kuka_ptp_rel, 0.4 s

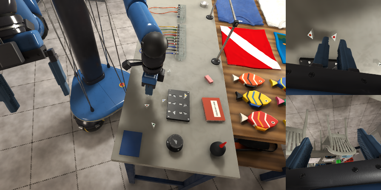R joints 11 22 123 0 -113 4, 569 -313 311, 51 -10 -85, 26 97 4, 94. L joints -23 27 69 0 -96 62, 556 11 55, 0 0 -100, -63 78 0, 21. Torso joints 722. Camera 854 -272 623, -43 36 -83, 61 79 3

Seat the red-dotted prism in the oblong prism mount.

R: PTP_REL {A1 0.00, A2 -0.04, A3 0.12, A4 0.00, A5 -0.05, A6 0.00}
L: PTP_REL {A1 -0.21, A2 -0.04, A3 -5.18, A4 -0.01, A5 5.25, A6 0.23}
